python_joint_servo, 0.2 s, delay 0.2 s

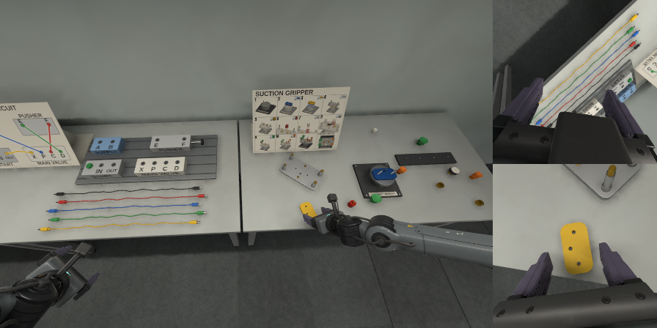R joints 34 74 -89 118 -7 -39 -92, 369 -327 59, 50 6 -87, 13 -99 0, 72. L joints 121 91 -138 139 -70 -41 -104, 348 423 243, 41 24 -88, 73 49 47, 94. Torso joints 534. Base. Camera 224 -15 850, 47 -11 -87, -22 -98 0
right.servo_j([0.601, 1.300, -1.557, 2.055, -0.122, -0.687, -1.600])
right.gripper.move(0.072)
left.servo_j([2.104, 1.582, -2.414, 2.422, -1.227, -0.711, -1.809])
left.gripper.move(0.094)
torso.move(0.534)
base.move(0.000, 0.000, 0.000)

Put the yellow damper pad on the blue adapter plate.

right.servo_j([0.593, 1.222, -1.555, 1.944, -0.110, -0.655, -1.613])
